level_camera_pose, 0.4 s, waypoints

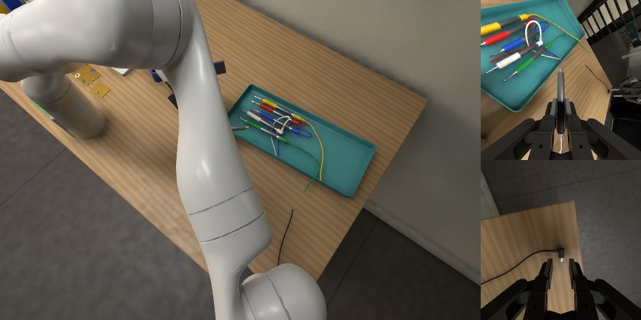R 23 605 -32, 0 100 0, -76 0 -65, 26. L -64 558 347, 58 66 -48, 5 -62 -79, 11. Camera 654, -2 92 40, 100 2 0
R506651242500600500424500435026 L484640337558566452505438421011

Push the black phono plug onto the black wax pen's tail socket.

R506656243500600500425500434026 L484640337558566452505438421000
